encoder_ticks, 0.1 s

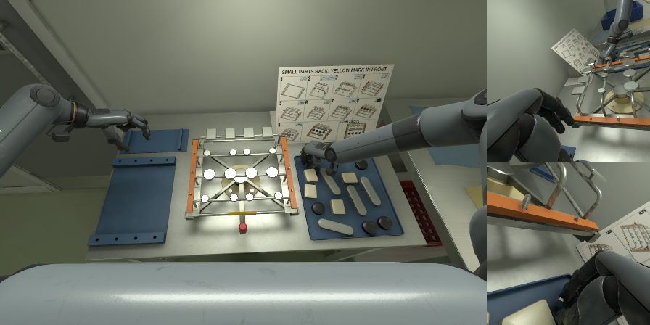R joints 72 52 -127 85 122 9 -26, 541 -253 17, 0 0 -100, 75 66 0, 7, tips 17 31 124, 24 55 125, 6 54 124, -13 40 66. L joints 3 65 -7 105 101 -64 -36, 493 322 231, -12 -23 -97, -64 76 -10, 50, tips 16 -13 124, 27 -80 125, 6 -80 125, -13 -40 67. Torso joints 869. Base. Head 0 60. Camera 116 0 753, 50 0 -86, 0 -100 0
2870,2637,604,3018,3439,2154,1756,7,17,31,124,24,55,125,6,54,124,-13,40,66,2085,2790,1967,3238,3196,1315,1634,50,16,-13,124,27,-80,125,6,-80,125,-13,-40,67,869,0,0,2048,2047,2730

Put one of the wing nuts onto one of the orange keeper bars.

2861,2638,613,3013,3429,2152,1759,0,18,45,121,23,49,123,6,53,123,-13,40,64,2089,2789,1965,3235,3195,1314,1635,50,16,-13,124,26,-80,125,6,-80,125,-13,-40,66,869,0,0,2048,2048,2730
